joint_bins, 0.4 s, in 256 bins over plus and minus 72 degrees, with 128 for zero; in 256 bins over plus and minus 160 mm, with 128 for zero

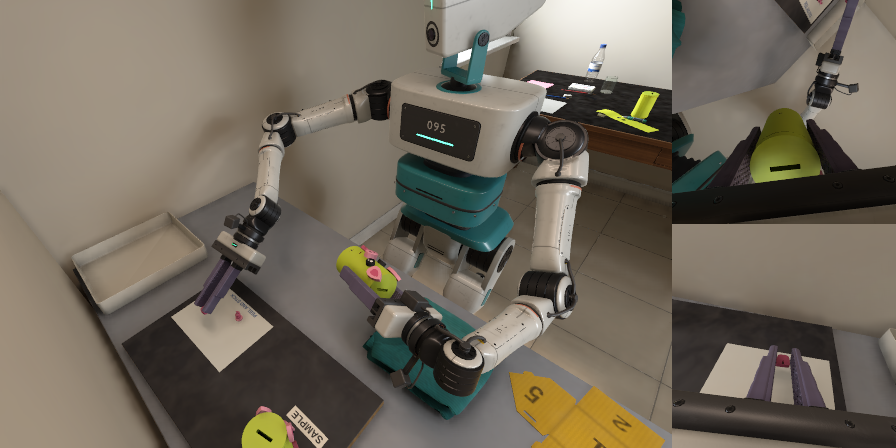R joints 77 40 -96 85 -157 41 76, 723 -210 89, 84 8 -54, 9 -100 -1, 21. L joints 42 22 -20 69 -66 97 71, 486 63 192, -26 -96 -14, 78 -29 56, 69. Torso joints 322. Base. Camera 848 382 715, -54 -57 -62, -70 71 -5

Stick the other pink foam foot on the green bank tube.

147 139 125 151 154 119 103 34 128 128 128 128 128 128 128 129 127 128 128 128
